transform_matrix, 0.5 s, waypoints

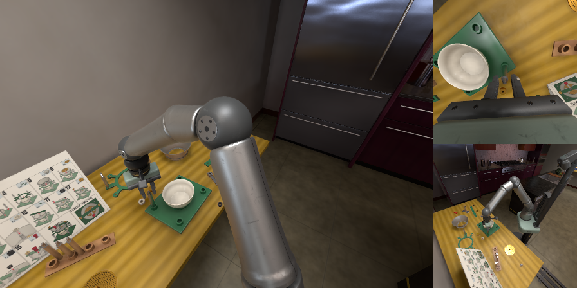R 507 260 117, 0 0 -100, -26 96 0, 27. Base. Camera 15 127 703, 75 -21 -62, -26 -96 0
matrix: -0.964 -0.264 0.004 0.507 -0.264 0.964 -0.001 0.260 -0.003 -0.002 -1.000 0.117; gripper: 0.027
base: 0.000 0.000 0.000

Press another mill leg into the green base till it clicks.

matrix: -0.952 -0.305 0.003 0.498 -0.305 0.952 -0.002 0.305 -0.002 -0.003 -1.000 0.182
